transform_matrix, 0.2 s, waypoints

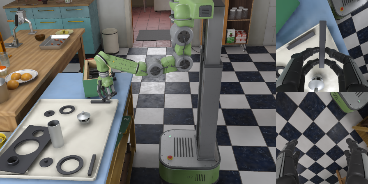R 65 -597 724, 0 0 -100, 69 72 0, 126, tips 18 -74 147, 18 74 147, -18 74 147, -18 -74 147. L 527 286 865, 0 0 -100, -86 51 0, 10, tips 18 13 145, 18 -13 146, -18 -13 145, -18 13 145. Base. Camera 142 1792 1756, 11 -86 -49, -99 -10 -5
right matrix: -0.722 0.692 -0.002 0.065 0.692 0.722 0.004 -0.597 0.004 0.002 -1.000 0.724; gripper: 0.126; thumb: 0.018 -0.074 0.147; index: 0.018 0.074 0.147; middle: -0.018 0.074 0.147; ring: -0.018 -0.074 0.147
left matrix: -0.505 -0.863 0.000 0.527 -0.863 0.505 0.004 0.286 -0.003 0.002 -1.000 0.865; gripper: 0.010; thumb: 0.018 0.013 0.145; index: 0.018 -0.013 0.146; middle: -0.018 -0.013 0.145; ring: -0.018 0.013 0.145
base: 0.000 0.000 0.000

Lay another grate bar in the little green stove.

right matrix: -0.722 0.692 -0.001 0.065 0.692 0.722 0.004 -0.597 0.004 0.002 -1.000 0.724
left matrix: -0.505 -0.863 -0.004 0.529 -0.863 0.505 0.002 0.286 0.000 0.005 -1.000 0.925; gripper: 0.000; thumb: 0.018 -0.001 0.139; index: 0.018 0.009 0.135; middle: -0.018 0.007 0.135; ring: -0.018 -0.009 0.135
